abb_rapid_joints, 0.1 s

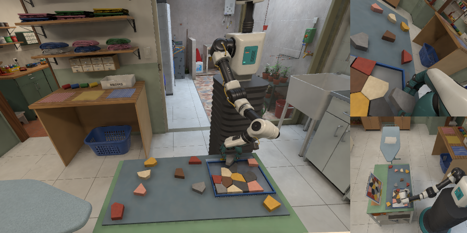R joints 38 -7 48 -37 -108 122, 498 -258 73, -1 -1 -100, -52 -86 1, 34, tips 15 22 124, 24 70 125, 7 72 125, -10 42 56, -22 42 51. Torso joints 454. Base. Camera 1072 -567 674, -87 7 -49, 11 99 -6
MoveAbsJ [37.9,-7.5,47.8,-37.0,-107.7,122.1], vmax, fine, tool0;
g_MoveTo 33.9;
Set_thumb [15.2,22.0,124.3];
Set_index [23.7,69.8,124.9];
Set_middle [6.7,71.9,125.3];
Set_ring [-10.1,42.2,56.0];
Set_little [-22.1,42.3,50.9];
Set_torso [454.3];
Set_base [0.0,0.0,0.0];

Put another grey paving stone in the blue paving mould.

MoveAbsJ [37.9,-7.5,48.0,-37.1,-107.9,122.1], vmax, fine, tool0;
g_MoveTo 19.2;
Set_thumb [15.5,33.5,121.9];
Set_index [23.3,65.3,124.0];
Set_middle [6.3,64.5,123.3];
Set_ring [-10.6,41.7,56.7];
Set_little [-21.6,41.9,51.2];
Set_base [0.4,-0.7,0.0];
